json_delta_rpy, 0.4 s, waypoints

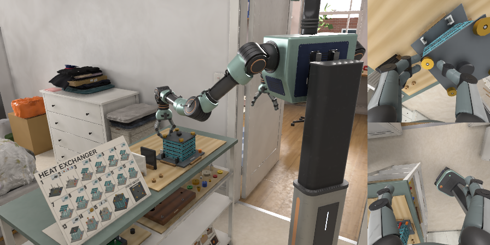R 583 -168 226, -1 0 -100, -83 -56 1, 126, tips 0 -80 143, 12 78 144, -12 79 144. L 530 493 159, 0 0 -100, -5 -100 0, 32, tips 0 25 146, 12 -24 147, -12 -24 147. Base. Camera -940 847 759, 90 -28 -33, -31 -95 -3

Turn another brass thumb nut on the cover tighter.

{"right": {"position": {"x": 0.0, "y": 0.1, "z": -0.1}, "thumb": {"thumb_x": 0.0, "thumb_y": 0.9, "thumb_z": 0.3}, "index": {"index_x": 0.0, "index_y": 0.3, "index_z": -0.1}, "middle": {"middle_x": 0.0, "middle_y": 0.3, "middle_z": -0.1}}, "left": {"position": {"x": 1.6, "y": 0.1, "z": -0.7}, "rotation": {"roll": 0.1, "pitch": 0.2, "yaw": 50.4}, "thumb": {"thumb_x": 0.0, "thumb_y": -0.4, "thumb_z": 0.1}, "index": {"index_x": 0.0, "index_y": -0.5, "index_z": -0.1}, "middle": {"middle_x": 0.0, "middle_y": 0.0, "middle_z": 0.1}}, "base": {"forward": -0.1, "left": 0.0, "turn_left": 0.0}}
